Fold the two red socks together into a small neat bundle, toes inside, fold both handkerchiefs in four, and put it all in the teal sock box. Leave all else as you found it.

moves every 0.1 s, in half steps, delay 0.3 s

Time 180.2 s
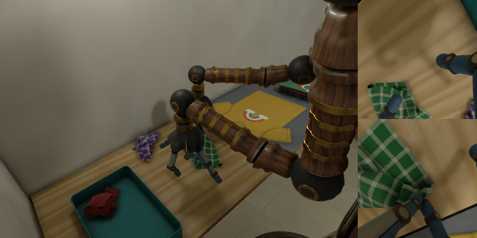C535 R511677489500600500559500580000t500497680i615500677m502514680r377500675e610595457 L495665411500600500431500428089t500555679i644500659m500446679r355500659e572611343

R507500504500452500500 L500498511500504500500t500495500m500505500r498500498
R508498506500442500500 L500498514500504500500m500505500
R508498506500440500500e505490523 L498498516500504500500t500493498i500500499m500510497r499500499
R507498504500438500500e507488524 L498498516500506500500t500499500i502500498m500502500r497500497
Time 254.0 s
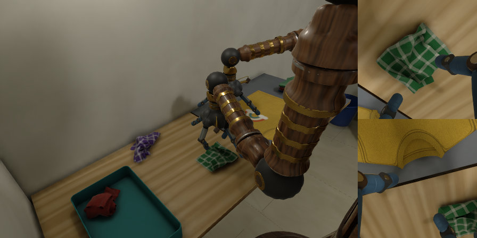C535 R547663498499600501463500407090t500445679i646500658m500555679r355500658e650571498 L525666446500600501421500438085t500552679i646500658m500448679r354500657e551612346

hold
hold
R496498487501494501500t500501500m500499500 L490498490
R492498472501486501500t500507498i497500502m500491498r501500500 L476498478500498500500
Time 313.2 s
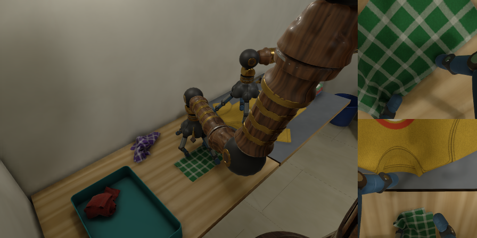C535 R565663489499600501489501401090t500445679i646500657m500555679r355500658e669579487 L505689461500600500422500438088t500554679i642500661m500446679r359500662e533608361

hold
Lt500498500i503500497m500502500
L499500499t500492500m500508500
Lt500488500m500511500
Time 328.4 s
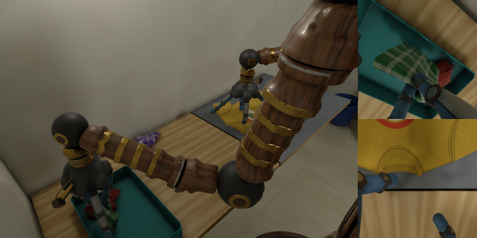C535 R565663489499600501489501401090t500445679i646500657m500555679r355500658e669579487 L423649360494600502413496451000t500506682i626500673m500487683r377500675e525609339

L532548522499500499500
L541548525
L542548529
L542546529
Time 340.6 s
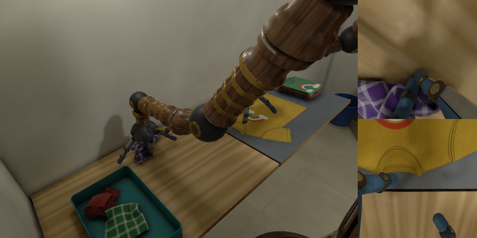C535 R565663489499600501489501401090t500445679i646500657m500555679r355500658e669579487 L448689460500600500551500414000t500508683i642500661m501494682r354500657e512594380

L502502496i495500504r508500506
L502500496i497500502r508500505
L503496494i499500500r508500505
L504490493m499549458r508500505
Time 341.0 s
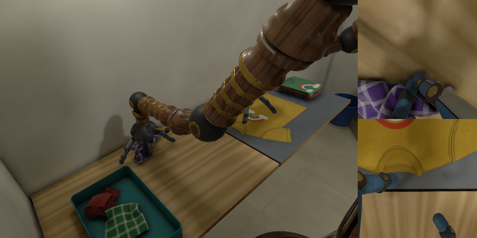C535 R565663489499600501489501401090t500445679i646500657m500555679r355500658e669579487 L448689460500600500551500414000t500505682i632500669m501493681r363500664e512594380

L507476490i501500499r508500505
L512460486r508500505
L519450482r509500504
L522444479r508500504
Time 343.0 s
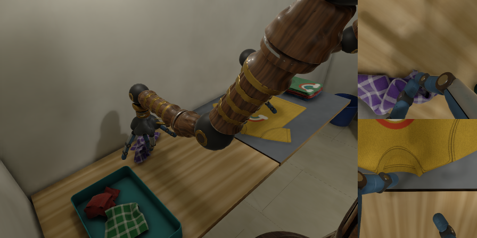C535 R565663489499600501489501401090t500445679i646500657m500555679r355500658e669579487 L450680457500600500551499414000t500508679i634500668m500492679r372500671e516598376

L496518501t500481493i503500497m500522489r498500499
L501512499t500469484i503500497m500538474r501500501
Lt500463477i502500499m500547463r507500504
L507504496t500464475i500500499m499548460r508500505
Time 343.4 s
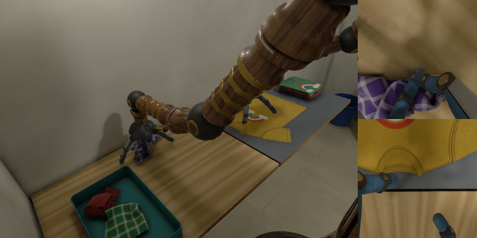C535 R565663489499600501489501401090t500445679i646500657m500555679r355500658e669579487 L446688460500600500551499414000t500508679i632500669m500492679r369500669e511593381

L513506493t500464475i499500500r508500504
L523506489i497500502r507500504
L530506488t500463474i492500505m500549459r506500503
L534506487r506500503
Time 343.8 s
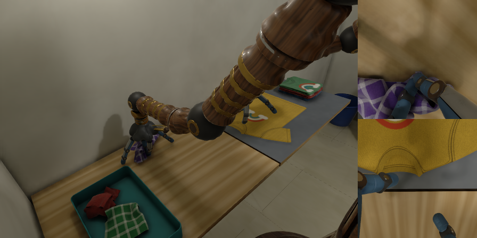C535 R565663489499600501489501401090t500445679i646500657m500555679r355500658e669579487 L447689460500600500551500414000t500504681i631500669m500492681r375500673e511593381

L534506487i495500503
L534506487i497500502
L534506487i497500501
L534506487i499500500
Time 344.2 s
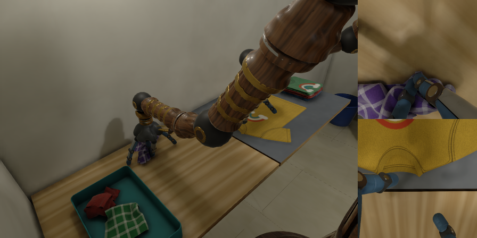C535 R565663489499600501489501401090t500445679i646500657m500555679r355500658e669579487 L452689458499600501551501414000t500504681i624500674m500492682r383500676e515597377

L529506486i499500500
L520506489i497500501
L513506493i496500502
Li496500502
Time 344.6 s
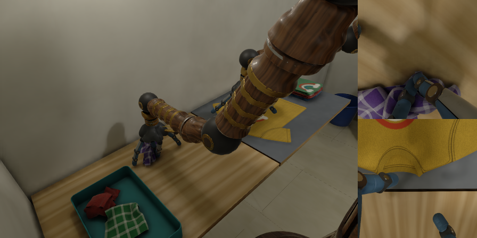C535 R565663489499600501489501401090t500445679i646500657m500555679r355500658e669579487 L459689456499600501551501414000t500504681i621500675m500492682r384500677e520600373

Li496500501
hold
hold
L504498496t500468478i503500499m500544464r498500499
L504490496t500489491i515500493m500518484r486500492
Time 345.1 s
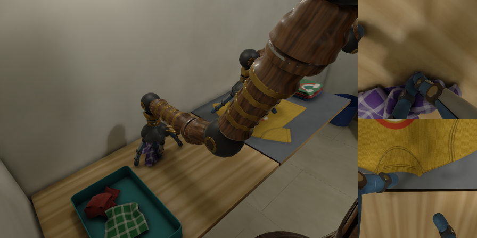C535 R565663489499600501489501401090t500445679i646500657m500555679r355500658e669579487 L460689456499600500551501414000t500504681i615500677m500492682r384500677e522601372

L502472496t500515497i519500490m499484498r480500488
L500456494t500530498i521500487m499474498r479500487
L500448492t500528500i516500489m499473501r482500487
L500452492i512500490m500483501
L500464492t500506500r494500495
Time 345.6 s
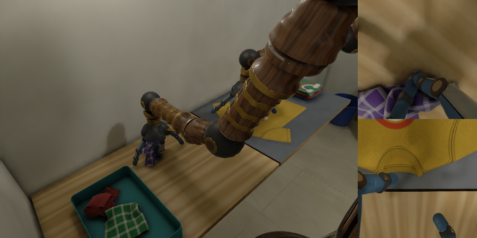C535 R565663490499600501489501401090t500445679i646500657m500555679r355500658e669579487 L461687455500600500551500414000t500506679i628500671m501490679r372500671e522602371

L500478494t500502500i504500496
hold
hold
L500498497
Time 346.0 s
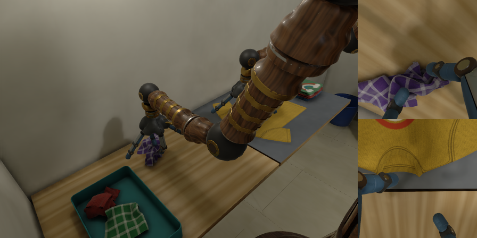C535 R565663489499600501489501401090t500445679i646500657m500555679r355500658e669579487 L461677454500600500551500414049t500534679i642500661m500466679r355500658e523602370

hold
hold
hold
L500500497t500494500i504500496m500506500
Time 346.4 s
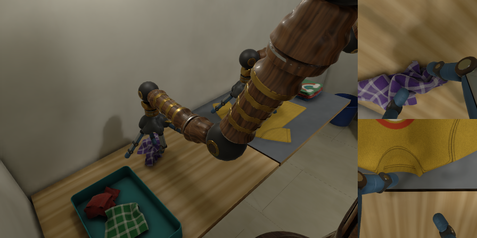C535 R565663489499600501489501401090t500445679i646500657m500555679r355500658e669579487 L461676454500600500551500414050t500535679i642500661m500465679r354500658e523602370

L500502500
L500504500501496501500t500494500m500506500
L500506500501494501500t500494500i504500496m500506500
L501508499501494501500t500494500m500506500
L500508500504494502500t500494500m500506500
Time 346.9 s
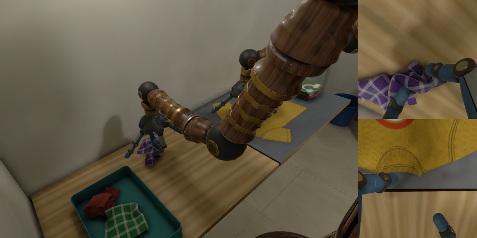C535 R565663489499600501489501401090t500445679i646500657m500555679r355500658e669579487 L461676454500600500551500414042t500530679i642500661m500469679r354500658e523602370

L500508500504494502500t500494499m500506499
L500508500501494501500t500494499m500506499
L500508500501494501500t500495500m500506500
L500508500503494503500t500496500m500505500
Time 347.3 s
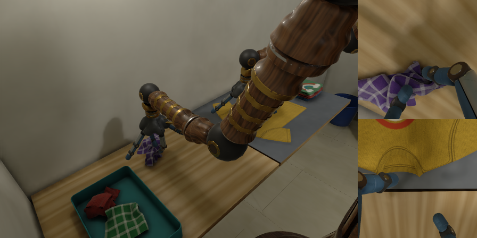C535 R565663489499600501489501401090t500445679i646500657m500555679r355500658e669579487 L461678454499600501555502416028t500523679i641500662m500475679r354500658e524603369

L500508500503494503500t500496500m500505500
L500508500503494500500t500495500m500506500
L500510500503496500500t500495500m500506500
L500514500501496501500t500495500m500506499
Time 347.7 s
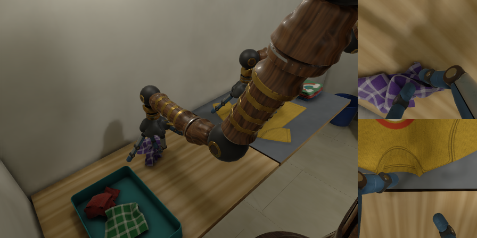C535 R565663489499600501489501401090t500445679i646500657m500555679r355500658e669579487 L461680455498600503558504419015t500517679i641500662m500482679r354500658e525603369

L500518500t500495500m500506499
L499518499t500495500m500506500
L499518499t500493496i504500497m500511494r501500501
L499518499t500482488i501500499m500527481r504500504
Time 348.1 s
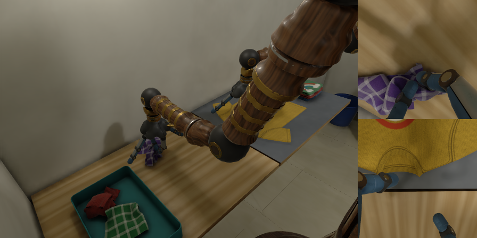C535 R565663489499600501489501401090t500445679i646500657m500555679r355500658e669579487 L460683456497600504561505421003t500511679i641500662m500489679r354500658e525603369

L500516500t500471479i497500503m500540466r508500507
L499512499t500469477i492500506m500543463r509500507
L499506499i492500506r508500507
L500504497i492500506r508500506
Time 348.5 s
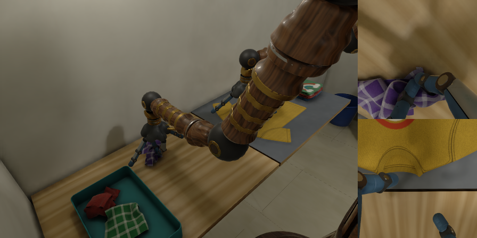C535 R565663489499600501489501401090t500445679i646500657m500555679r355500658e669579487 L460687456497600504562505422000t500507678i642500661m500493678r355500659e524603370

Li492500505r508500505
Li492500505r508500505
Li493500504r506500504
Li492500504r507500504
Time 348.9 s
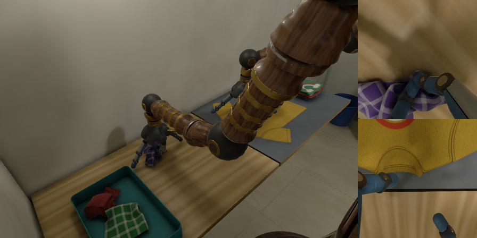C535 R565663489499600501489501401090t500445679i646500657m500555679r355500658e669579487 L460689456497600504562505422000t500506678i634500667m500494678r366500667e524603370

Li494500503m500542463
L499500501t500481485i503500498m500530475r498500498
L497500503t500502495i515500490m500504492r486500491
L496498504t500516501i516500490m500485500r484500489
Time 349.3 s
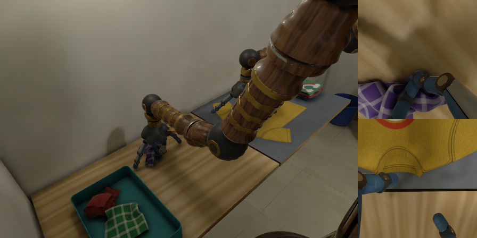C535 R565663489499600501489501401090t500445679i646500657m500555679r355500658e669579487 L460689456497600504562505422000t500506678i624500673m500494678r374500673e524603370

L494498506t500517502i516500489m500482502r484500489
L493500507t500513503i511500491r488500490
L493500507i508500493
L494498506t500503501
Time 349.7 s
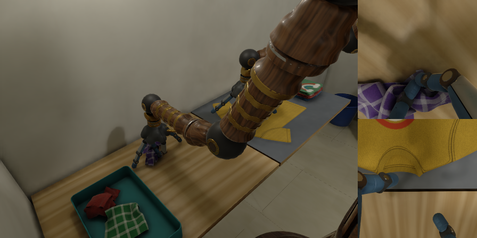C535 R565663489499600501489501401090t500445679i646500657m500555679r355500658e669579487 L459690457497600504562505422000t500511676i634500667m500492675r366500667e523602371

hold
L499500499
hold
hold
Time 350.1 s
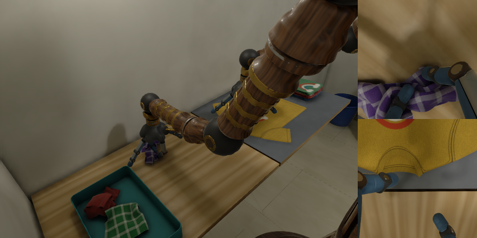C535 R565663489499600501489501401090t500445679i646500657m500555679r355500658e669579487 L458689459497600504562505422028t500524679i645500658m500476679r355500658e522601373

L500500500499500499500t500507500m500494500e483492508
L499502501496500496500t500514500m500488500
L496502504t500521500m500485500
L493500507499500499500t500519500m500488500
L493500507t500514500m500491500
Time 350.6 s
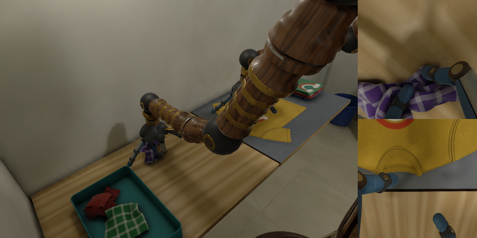C535 R565663489499600501489501401090t500445679i646500657m500555679r355500658e669579487 L458689459497600503562504422031t500525679i646500657m500475679r354500657e521600374

L493498507m500493501
L493498507500500500500t500496499i499500502m500507498r502500502
L494498506t500481495i495500504m500524491r505500504
Lt500470489i492500506m500538480r508500506
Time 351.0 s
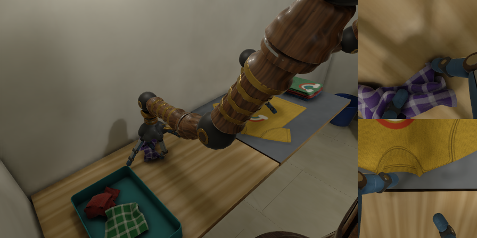C535 R565663489499600501489501401090t500445679i646500657m500555679r355500658e669579487 L456690461499600501562502422065t500546678i646500657m500462678r354500657e517598377

Lt500504502i502500499m500491503r498500499
L500498497t500510506
hold
hold
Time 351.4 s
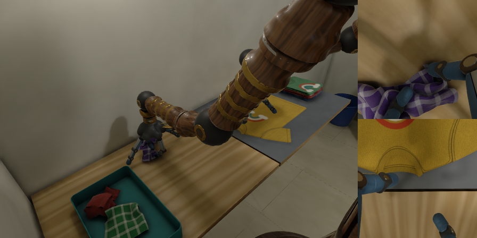C535 R565663489499600501489501401090t500445679i646500657m500555679r355500658e669579487 L455690462499600501562501422029t500530673i641500661m500482669r359500661e516596379

Lt500499500r499500499
Lt500499499
Lt500501500i502500498
Lt500499500
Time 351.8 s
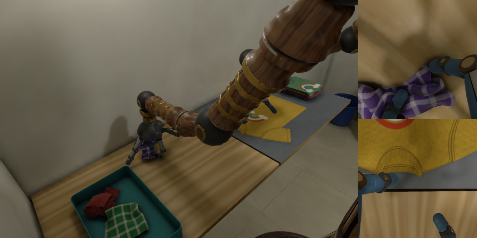C535 R565663489499600501489501401090t500445679i646500657m500555679r355500658e669579487 L455690462499600501562501422059t500540679i645500659m500461678r355500659e516596379

L500496497t500494501m500505501
L500494497t500489501i502500498m500510501
L501488499t500488500m500511500
L503482497499500499500t500494500m500512500
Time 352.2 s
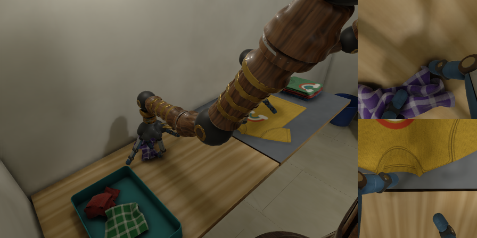C535 R565663489499600501489501401090t500445679i646500657m500555679r355500658e669579487 L455690462499600501562502422058t500539678i644500659m500461678r355500659e516596379

L503480497499502499500t500495500m500506500
L503484494499502499500t500498499m500503499
L504490493499502499500t500485493i500500499m500518490r501500501
L506494492500504500500t500499500i503500497m500502500r498500498
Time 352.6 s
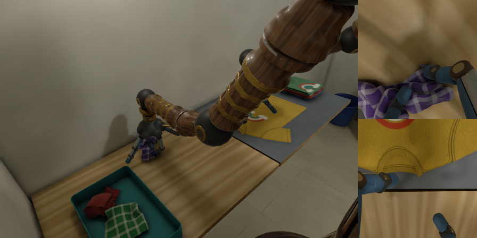C535 R565663489499600501489501401090t500445679i646500657m500555679r355500658e669579487 L455687462499600501562501421034t500527679i643500660m500473679r355500659e516597378

L504498490500504500500i505500496r498500498
L504500490500504500500i503500497
L504500493500504500500i504500497
L504504493r497500497
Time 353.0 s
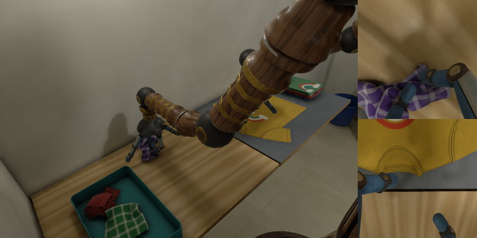C535 R565663489499600501489501401090t500445679i646500657m500555679r355500658e669579487 L456685461500600500560500420019t500520677i641500662m500482676r356500659e517597377

L503508494500502500500i501500499
L502514496
L500514497i501500499
L500512500i503500497
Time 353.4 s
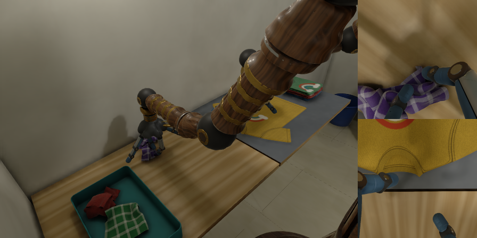C535 R565663489499600501489501401090t500445679i646500657m500555679r355500658e669579487 L457686460500600500558500419027t500524679i646500657m500477679r356500660e518598376

L500508500
L499504499
L500502497
Lm500499500
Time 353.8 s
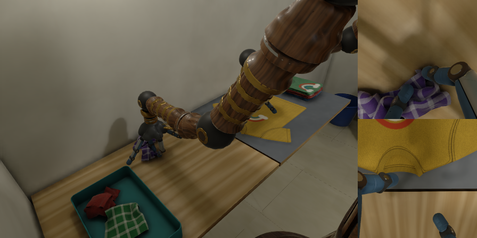C535 R565663489499600501489501401090t500445679i646500657m500555679r355500658e669579487 L457690460500600500558500418028t500524679i644500659m500477679r356500660e517598377

Lm500498500
hold
Lt500499500i502500498m500499501r498500498
L500500497t500495500m500503501
L499500496
Lt500495500m500505500
L503500494t500495500m500505500
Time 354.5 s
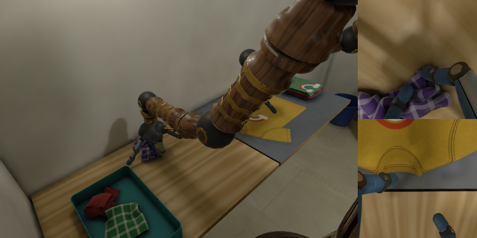C535 R565663489499600501489501401090t500445679i646500657m500555679r355500658e669579487 L457690460500600500558500418027t500523679i644500660m500477678r356500660e517598377

L504500496t500495500m500505500
L504500496t500495500m500504500
Lt500495500m500504500
L502500496t500495500m500504500
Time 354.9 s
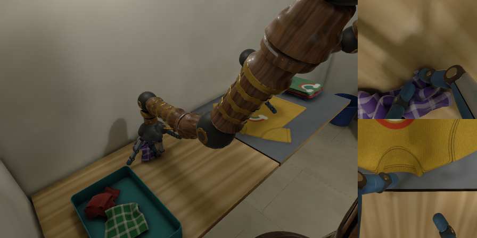C535 R565663489499600501489501401090t500445679i646500657m500555679r355500658e669579487 L457690460500600500558500418015t500517679i643500661m500482679r357500661e517598377

Lt500495500m500504500
Lt500495500m500505500
Lt500494500m500505500
Lt500493500m500500499
